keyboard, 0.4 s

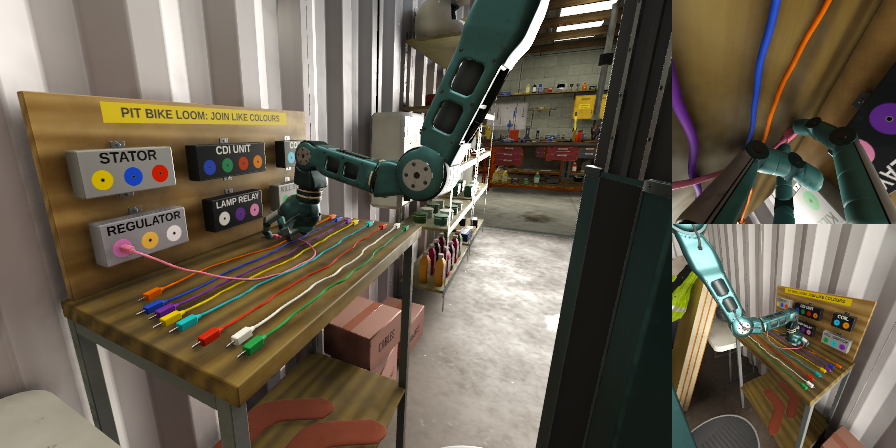R -153 258 819, -59 67 45, -47 -74 48, 32, tips 0 30 106, 18 11 153, -19 11 152. Base. Camera 267, 0 27 96, 100 2 0

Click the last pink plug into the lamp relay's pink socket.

> f2 w5 i2 q15 l1
